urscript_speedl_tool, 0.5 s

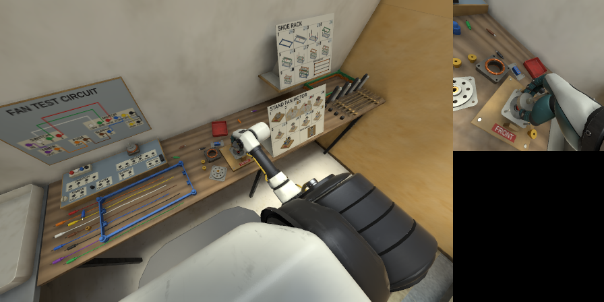R 61 653 489, 0 100 0, -55 0 84, 35, tips 15 22 124, 24 72 126, 7 73 126, -9 39 59, -21 39 53. Base. Head -29 55. Camera 1553, 0 82 57, 100 0 0

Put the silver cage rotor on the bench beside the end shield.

speedl(in_tool([0.130, -0.027, 0.022, 0.01, 0.00, -0.69]), a=5)
rq_move(201)
set_thumb([0.000, 0.000, 0.000])
set_index([0.000, 0.000, 0.000])
set_middle([0.000, 0.000, 0.000])
set_ring([-0.001, 0.003, -0.005])
set_little([-0.001, 0.002, -0.003])
set_base([0.000, 0.000, 0.000])
set_head([0.00, 0.00])
